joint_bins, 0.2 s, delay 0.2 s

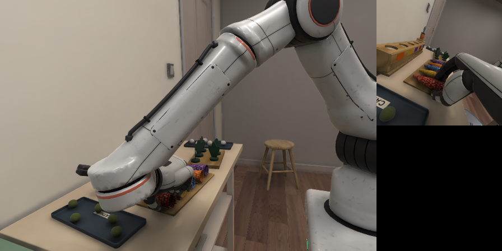R joints -44 34 99 -86 112 119, 546 162 799, 25 -41 -88, -1 -91 42, 35, tips 21 37 176, 34 93 178, 9 94 177, -14 57 90, -30 56 81. Torso joints 356. Base. Camera 227 621 1103, 44 -88 -19, -90 -44 -4

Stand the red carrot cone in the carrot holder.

129 118 125 113 142 94 30 128 128 128 128 127 127 128 127 128 128 129 126 128 129 126 128 128 128 128
